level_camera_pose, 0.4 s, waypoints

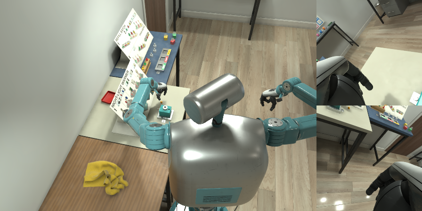R 552 1228 974, 6 98 -21, -57 21 80, 25, tips 15 19 124, 15 75 126, 6 43 74. L -49 1338 1179, 1 100 -3, -62 -1 -78, 23, tips 15 -20 124, 15 -73 126, 6 -43 74. Base. Camera 1419, -4 77 63, 100 6 0
R638807494506598479443521580025t500500500i500500500m500500500 L488835545501600497438499422023t500500500i500500500m500500500 B500500500

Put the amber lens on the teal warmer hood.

R638807493506598479443521580024 L486840547500600499439499421023i501501500m500500499
